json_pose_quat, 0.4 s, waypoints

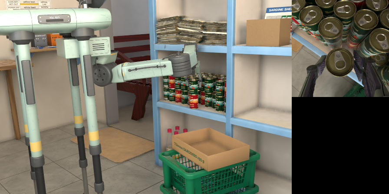R 806 124 624, 32 38 -87, 76 -65 0, 62. Base. Camera -229 -1435 984, 41 88 -23, 90 -43 -5
{"arm": {"position": [0.806, 0.124, 0.624], "rotation": [0.109, -0.877, -0.405, -0.233], "gripper": 0.062}, "base": [0.000, 0.000, 0.000]}

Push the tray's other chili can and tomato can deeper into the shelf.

{"arm": {"position": [0.773, 0.086, 0.624], "rotation": [0.106, -0.882, -0.393, -0.240], "gripper": 0.055}}
